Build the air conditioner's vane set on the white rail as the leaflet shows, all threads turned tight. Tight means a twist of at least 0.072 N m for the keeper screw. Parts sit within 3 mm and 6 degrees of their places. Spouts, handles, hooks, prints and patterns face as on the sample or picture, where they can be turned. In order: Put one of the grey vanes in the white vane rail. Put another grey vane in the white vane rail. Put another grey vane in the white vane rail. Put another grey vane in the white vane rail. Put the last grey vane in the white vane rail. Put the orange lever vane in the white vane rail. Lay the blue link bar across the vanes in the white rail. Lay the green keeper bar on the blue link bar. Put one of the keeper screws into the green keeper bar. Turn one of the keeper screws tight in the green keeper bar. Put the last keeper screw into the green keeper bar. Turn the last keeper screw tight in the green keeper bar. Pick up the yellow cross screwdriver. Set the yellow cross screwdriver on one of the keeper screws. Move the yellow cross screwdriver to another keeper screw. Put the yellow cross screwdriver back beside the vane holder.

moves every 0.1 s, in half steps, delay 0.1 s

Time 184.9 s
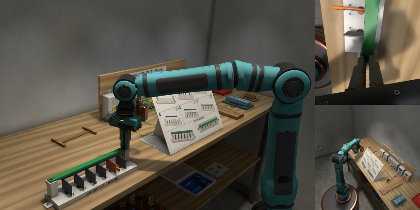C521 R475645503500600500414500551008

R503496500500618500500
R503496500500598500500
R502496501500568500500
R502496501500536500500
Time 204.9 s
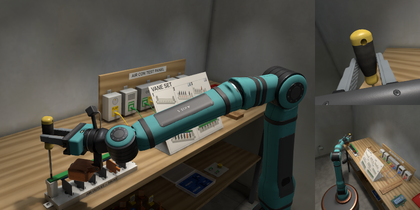C521 R422607448403505522522498598033

R502488500
R504482499
R504482501
hold
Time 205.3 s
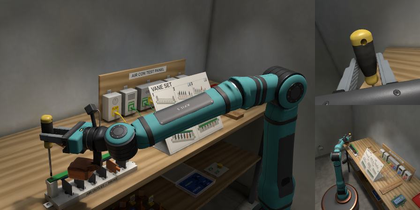C521 R422606447403506522522498598033

hold
hold
R505502497
R505506497
R505508497
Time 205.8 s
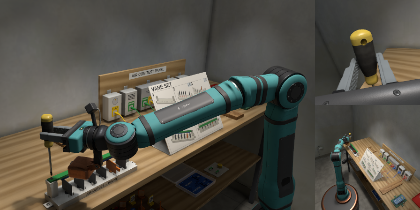C521 R422606447403506522522498598033

R504508499
R504508499
R504506499
hold
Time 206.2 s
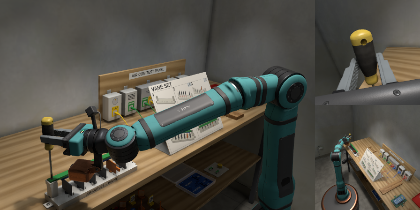C521 R422608447403506522522498598033

R502502500
R502502500500500498500
hold
hold
R502502502500504498500
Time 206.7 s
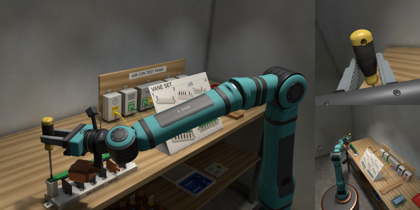C521 R422608447403506522522498598033

R502502502500510498500
R502502501500518498500
R502502501500526500500
R504500501500534500500
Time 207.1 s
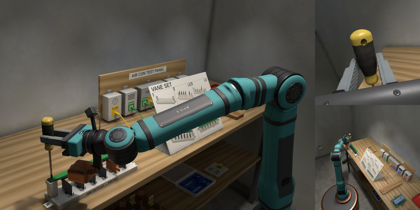C521 R422608447404506527527498596033

R505500503498540501500
R505500502498544501500
R505500502498546501500
R505500502498548501500
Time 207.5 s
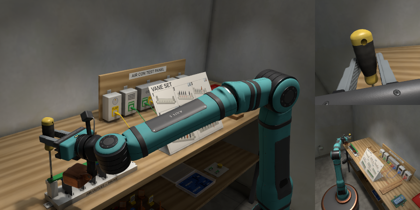C521 R423608448413506548548497588033

R504500502498548501500
R505500504497546502500
R504500502497544503500
R506500500497540503500
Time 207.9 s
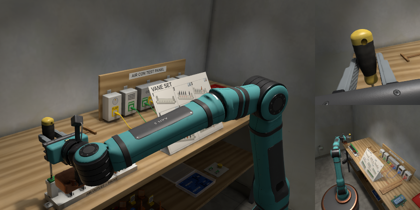C521 R423608449430506571571497570034

R504500501499536502500
R504500501499532502500
R506500502499530502500
R506500501498530503500
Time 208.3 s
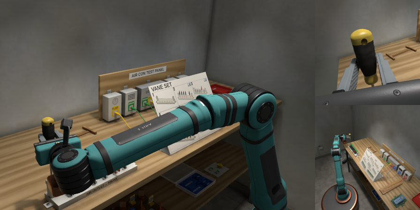C521 R424608449448506585585497552034

R503500502498528503500
R504500502499524502500
R502500501499518502500
hold
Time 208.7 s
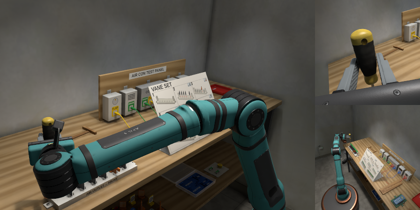C521 R424608449462506592593497538034

hold
hold
R502496501499498502500
R502490501499492502500
